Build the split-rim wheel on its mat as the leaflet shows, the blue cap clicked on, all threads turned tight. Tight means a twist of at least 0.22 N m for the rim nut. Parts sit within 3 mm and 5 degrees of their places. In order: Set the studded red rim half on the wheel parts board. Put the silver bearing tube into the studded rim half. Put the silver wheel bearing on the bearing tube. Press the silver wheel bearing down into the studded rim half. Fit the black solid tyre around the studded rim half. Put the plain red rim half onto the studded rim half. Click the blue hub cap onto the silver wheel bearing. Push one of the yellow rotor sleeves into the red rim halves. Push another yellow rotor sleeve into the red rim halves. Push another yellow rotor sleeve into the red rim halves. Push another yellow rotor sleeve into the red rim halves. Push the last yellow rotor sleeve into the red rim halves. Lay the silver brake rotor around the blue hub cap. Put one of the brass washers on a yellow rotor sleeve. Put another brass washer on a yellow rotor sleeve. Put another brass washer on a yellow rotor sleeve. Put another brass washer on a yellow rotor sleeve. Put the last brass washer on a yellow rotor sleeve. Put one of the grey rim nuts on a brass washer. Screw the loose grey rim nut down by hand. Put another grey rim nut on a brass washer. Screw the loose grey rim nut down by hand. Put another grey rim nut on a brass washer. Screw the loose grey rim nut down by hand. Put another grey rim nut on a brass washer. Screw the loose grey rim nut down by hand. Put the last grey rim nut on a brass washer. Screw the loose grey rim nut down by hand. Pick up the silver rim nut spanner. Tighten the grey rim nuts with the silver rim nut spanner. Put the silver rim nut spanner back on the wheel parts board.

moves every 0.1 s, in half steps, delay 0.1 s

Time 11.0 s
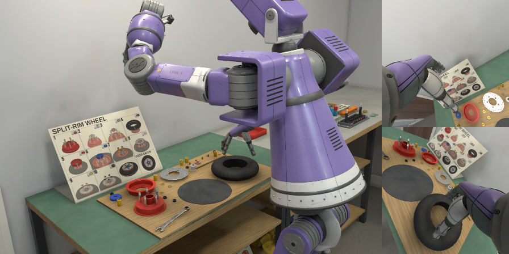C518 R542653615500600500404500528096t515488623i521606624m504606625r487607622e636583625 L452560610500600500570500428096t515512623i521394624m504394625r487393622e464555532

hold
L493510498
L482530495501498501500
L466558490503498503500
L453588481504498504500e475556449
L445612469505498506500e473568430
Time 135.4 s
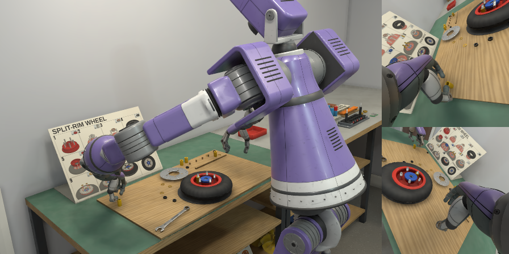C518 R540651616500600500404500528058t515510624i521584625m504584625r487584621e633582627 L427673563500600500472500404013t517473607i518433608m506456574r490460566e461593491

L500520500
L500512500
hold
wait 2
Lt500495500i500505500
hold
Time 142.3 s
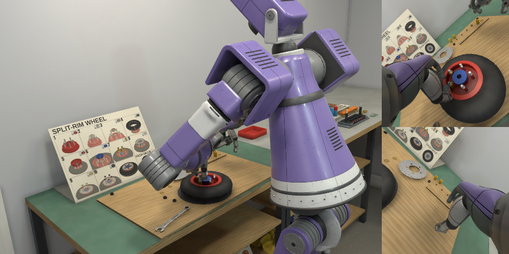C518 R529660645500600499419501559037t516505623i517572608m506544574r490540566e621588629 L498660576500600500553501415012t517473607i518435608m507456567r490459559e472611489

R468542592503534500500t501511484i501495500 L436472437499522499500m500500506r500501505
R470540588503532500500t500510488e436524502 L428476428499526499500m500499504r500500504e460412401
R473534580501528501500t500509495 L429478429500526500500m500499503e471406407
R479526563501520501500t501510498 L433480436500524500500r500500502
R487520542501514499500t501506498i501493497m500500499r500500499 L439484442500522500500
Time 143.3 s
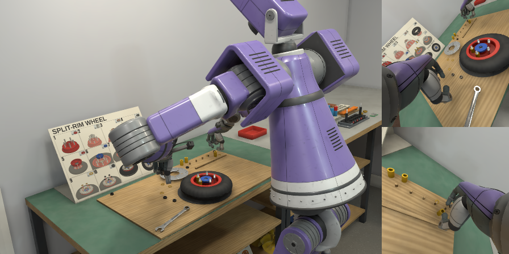C518 R521671670500600500440500580006t517531605i518560605m506543572r490540565e603595629 L473651552500600500524500403013t517473607i517433608m507456574r490460566e465580457

Rt500496502i499507503m500500502
hold
R500502500
R500512500
R500522500
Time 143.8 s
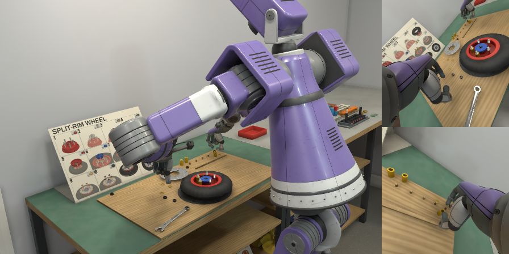C518 R521672670500600500440500580013t517527606i518567608m506543574r490540566e603596629 L473651552500600500524500403013t517473607i517433608m507456574r490460566e465580457

R500524500
R500520500
R500512500
R500504500
hold
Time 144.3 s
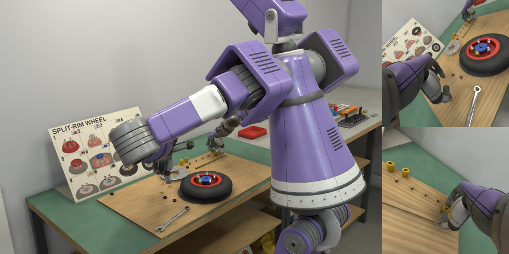C518 R521676670500600500440500580013t517527607i518567608m506543574r490540566e601598628 L473651552500600500524500403013t517473607i517433608m507456574r490460566e465580457

hold
Rt500505500i500495500
hold
Ri500495500
Rt500502500i501495500
Ri500495500
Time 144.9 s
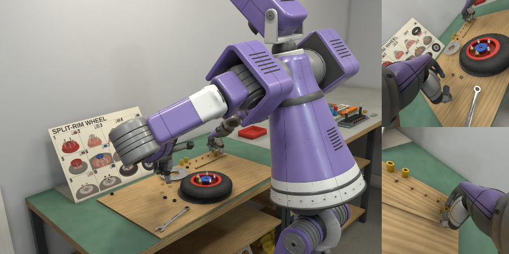C518 R521676670500600500440500580006t517532607i518561608m506543574r490540566e601598628 L473651552500600500524500403013t517473607i517433608m507456574r490460566e465580457

Rt500502500i500496500
Rt500499499i500499499
Rt501503498i501496497m500500498r500500498
Rt501506497i501494496m500500497r500500497
Rt501507497i501493497m500500497
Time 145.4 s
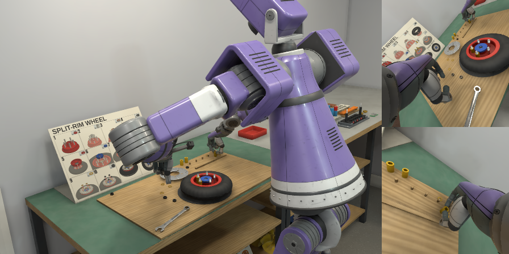C518 R521676670500600500440500580003t518532606i518558607m506543573r490540565e601598628 L473651552500600500524500403013t517473607i517433608m507456574r490460566e465580457

R500490500t500507497i501492497m500500497r500500497
R500474497m500500497r500500497
R496464481500494500500m500500497
R492466450500484500500t501507497i502492496m500500497r500500497
R488472422500474500500
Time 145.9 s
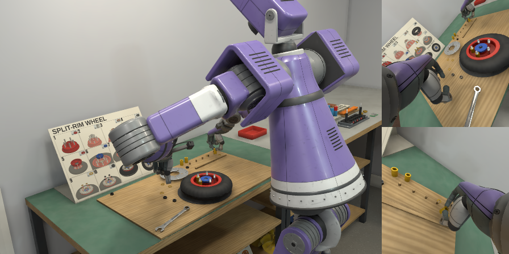C518 R520670665500600500436500577002t518533606i518558608m507543568r490541561e605595629 L473651552500600500524500403013t517473607i517433608m507456574r490460566e465580457

R485480405500466500500m500500497r500501497
R483484396500464500500
R482484395499464499500m500500497r500501498e508494503
R482484395497464500500e501494504
R480484393499462501500m500501498r500501498e497498503
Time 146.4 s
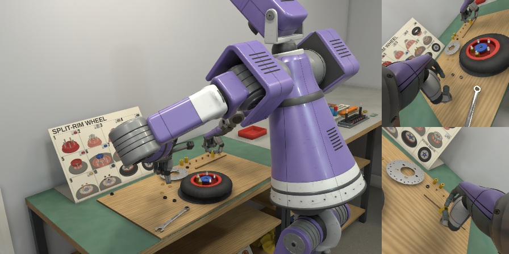C518 R516665638500600500415500553002t518533606i519558608m507544564r490542557e609594629 L473651552500600500524500403013t517473607i517433608m507456574r490460566e465580457

R483484396500464500500e492502500
R483484393499464499500
R482484395497464500500
R482486395497464500500
R483486402500466500500
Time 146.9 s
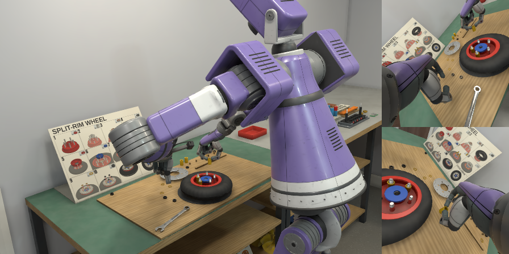C518 R511660610500600500402500522003t518533606i519558608m507545563r490543556e605596629 L473651552500600500524500403013t517473607i517433608m507456574r490460566e465580457

R484486409500468500500
R487490427500474500500e469502499
R492496450499482499500
R495500474
R499502490499496501500
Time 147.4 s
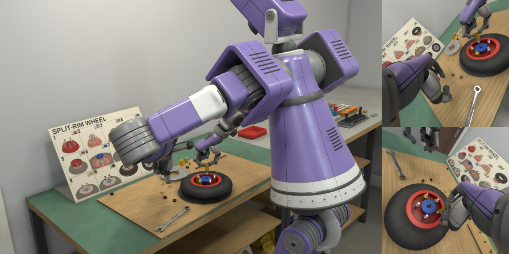C518 R508658593501600500400501502003t518533606i519558608m507545563r490543556e598597628 L473651552500600500524500403013t517473607i517433608m507456574r490460566e465580457

hold
hold
R500500500
R499502501
R500506503
R500512503
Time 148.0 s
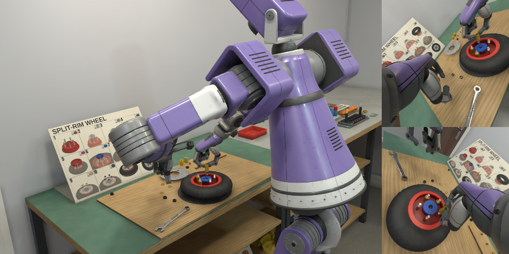C518 R508659593500600500400500501003t518533606i519558608m507545563r490543556e599598628 L473651552500600500524500403013t517473607i517433608m507456574r490460566e465580457

R500518503
R499524501
R500528500
R500530500
R500526500
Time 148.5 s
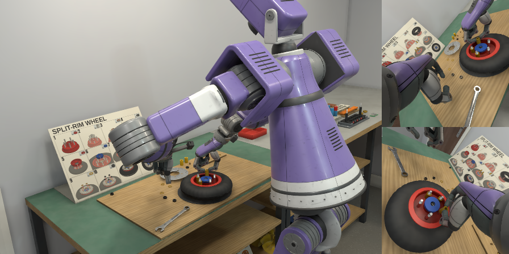C518 R508665594500600500400500501003t518533606i519558608m507545563r490543556e599600626 L473651551500600500524500403013t517473607i517433608m507456574r490460566e465580457

R500520500
hold
hold
hold
Rt500503499i500496498
Rt501500500i500499500
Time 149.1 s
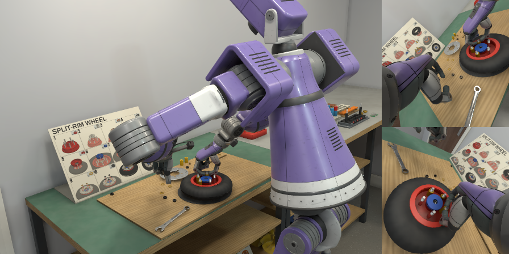C518 R508668594500600500400500501003t518533606i519558608m507545563r490543556e599602626 L473651552500600500524500403013t517473607i517433608m507456574r490460566e465580457

Rt500499500i500501500
Rt500498500i500502500
Rt499497500i500502499
Rt500497500i500503500
Rt499494500i499507500m500499504r500499504
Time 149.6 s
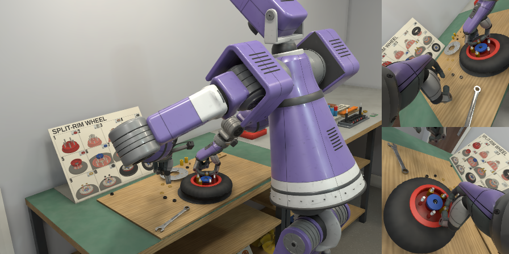C518 R508668594500600500400500501007t518530607i519561608m507545563r490543556e599602626 L473651552500600500524500403013t517473607i517433608m507456574r490460566e465580457

Rt500497500i499506500m500500506r500499505
Ri499504499m500500507r500499505
Ri499501499m500500506r500499506
R500490500m500499505r500499505
R500470500r500499504
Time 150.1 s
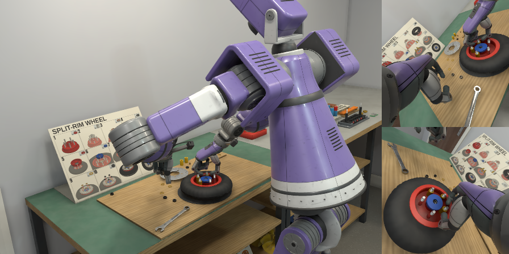C518 R508668594500600500400500501013t518527607i518567608m507544571r490541563e599601626 L473651552500600500524500403013t517473607i517433608m507456574r490460566e465580457

R497460508500506500500m500500502
R491468522500516497500r500500501
R483482535499528499500
R477498546500534500500e486504497
R477508551500538500500
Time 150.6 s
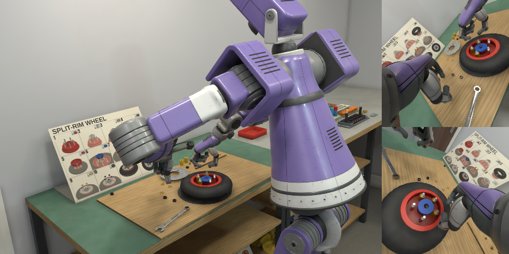C518 R506661599500600499401500516013t518527607i517567608m507543574r490540566e597600627 L473651552500600500524500403013t517473607i517433608m507456574r490460566e465580457

R475510553501540501500
R477512551500540500500
R477510551501538499500
R477510551503540500500
R475512550501540501500
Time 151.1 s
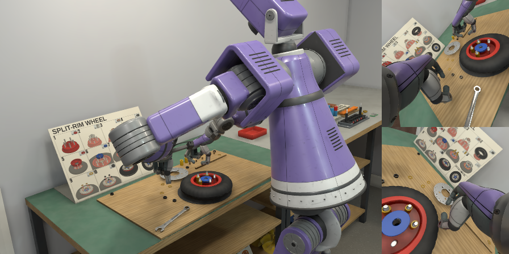C518 R499663613501600500413501549013t518527607i517567608m507544574r490540566e592604623 L473651552500600500524500403013t517473607i517433608m507456574r490460566e465580457

R475512553500540500500
R477510551500538500500e464504490
R477510551501538501500
R475510550503538500500
R475510550501538499500
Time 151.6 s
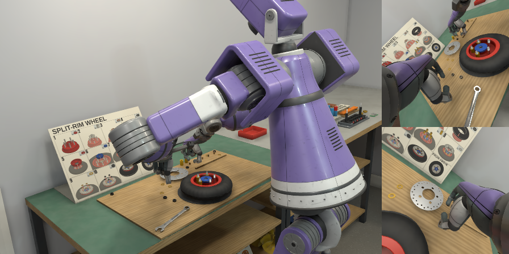C518 R493666627500600499436500577013t518527607i517567608m507544574r490540566e582606620 L473651552500600500524500403013t517473607i517433608m507456574r490460566e465580457

R477510551500540500500
R477512551501540501500
R475512553501540501500
R477508551501538499500
R477508549501536499500
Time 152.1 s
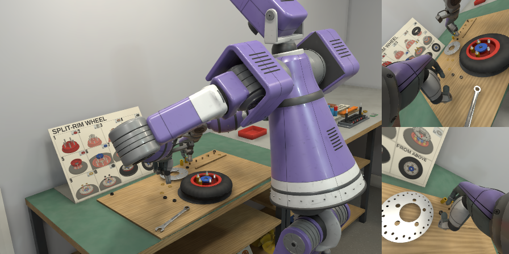C518 R487669640500600499468501595013t518527607i517567608m507544574r490540566e568606614 L473651552500600500524500403013t517473607i517433608m507456574r490460566e465580457

R480508540501530501500
R486506529501522501500
R492504518501514501500
R497500508501506499500
hold
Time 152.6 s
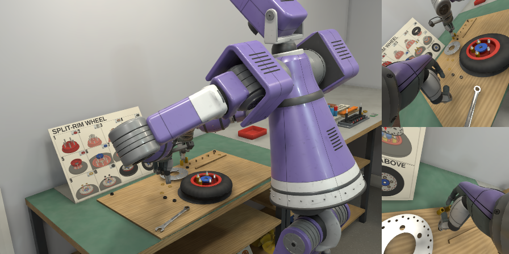C518 R483671648500600499488500599013t518527607i517567608m507544574r490540566e558603609 L473651552500600500524500403013t517473607i517433608m507456574r490460566e465580457

R500500500
hold
R500508500
R500516500
R500524500
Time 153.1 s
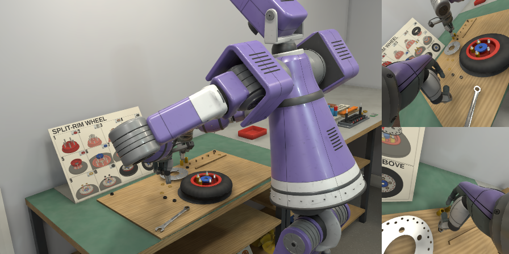C518 R483672649500600500489500599013t518527607i517567608m507544574r490540566e557604608 L473651552500600500524500403013t517473607i517433608m507456574r490460566e465580457

R500522500
R500516500
hold
hold
hold
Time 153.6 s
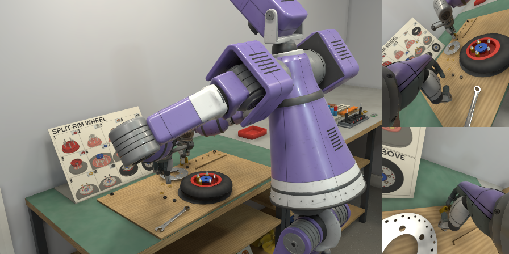C518 R483676648500600500488500599013t518527607i517567608m507544574r490540566e556604606 L473651552500600500524500403013t517473607i517433608m507456574r490460566e465580457

Rt500505499i501495500
hold
Rt500505500
Ri500495500
Ri500495500
Rt500501500
